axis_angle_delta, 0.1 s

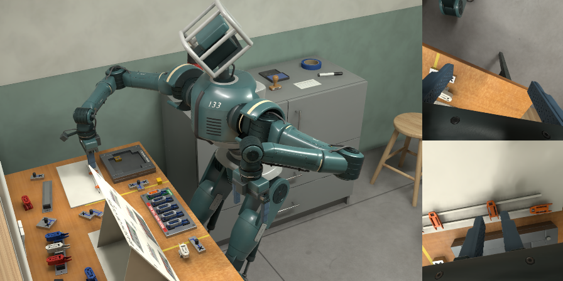R 427 -335 859, 0 0 -100, -21 -98 0, 24. L 255 389 977, 0 0 -100, 0 100 0, 110. Base. Camera 1107 1306 1942, -53 -68 -50, -78 62 -2

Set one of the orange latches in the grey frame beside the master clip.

right position: 0.0 0.0 -0.3
left position: 0.0 0.0 0.0
